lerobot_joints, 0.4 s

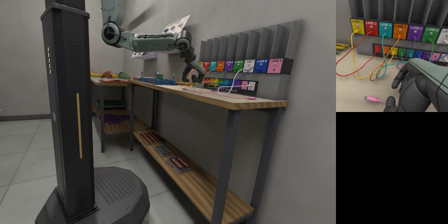R joints 57 -3 96 43 -76 -27, 444 -234 894, 20 45 -87, 91 -41 0, 10, tips 22 35 129, 24 77 131, 8 52 89, -13 49 79. Torso joints 792. Base. Camera -312 -827 934, 69 69 -23, 72 -69 7
{"j1.pos": 56.7, "j2.pos": -2.5, "j3.pos": 96.5, "j4.pos": 42.7, "j5.pos": -75.8, "j6.pos": -26.6, "grip.pos": 9, "thumb_x.pos": 22.1, "thumb_y.pos": 35.4, "thumb_z.pos": 128.9, "index_x.pos": 23.7, "index_y.pos": 77.5, "index_z.pos": 130.6, "middle_x.pos": 7.7, "middle_y.pos": 51.9, "middle_z.pos": 89.0, "ring_x.pos": -13.4, "ring_y.pos": 48.7, "ring_z.pos": 79.3, "t1.pos": 791.6, "forward.pos": 0.0, "left.pos": 0.0, "turn_left.pos": 0.0}

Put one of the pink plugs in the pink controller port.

{"j1.pos": 54.2, "j2.pos": -1.9, "j3.pos": 93.4, "j4.pos": 44.5, "j5.pos": -76.8, "j6.pos": -31.5, "grip.pos": 9, "thumb_x.pos": 22.1, "thumb_y.pos": 35.4, "thumb_z.pos": 128.9, "index_x.pos": 23.7, "index_y.pos": 77.4, "index_z.pos": 130.5, "middle_x.pos": 7.4, "middle_y.pos": 52.2, "middle_z.pos": 88.7, "ring_x.pos": -13.4, "ring_y.pos": 48.7, "ring_z.pos": 79.4, "t1.pos": 791.7, "forward.pos": 0.0, "left.pos": 0.0, "turn_left.pos": 0.0}
